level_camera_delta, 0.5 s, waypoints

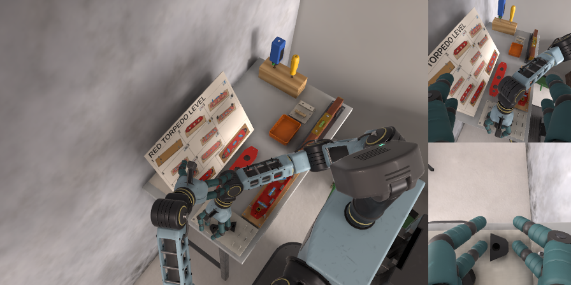R -55 1371 407, -31 86 -41, -79 0 61, 33, tips 19 -24 131, 19 25 131, -19 25 131, -19 -25 131. L -58 1024 455, 33 63 70, 93 -9 -35, 112, tips 19 66 131, 19 -66 131, -19 -66 131, -19 66 131. Base. Camera 2204, -3 88 48, 100 3 0

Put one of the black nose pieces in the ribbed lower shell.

R500500500500500500483t500510498i500489498m500489498r500512498 L500500500500500500500 B500500500
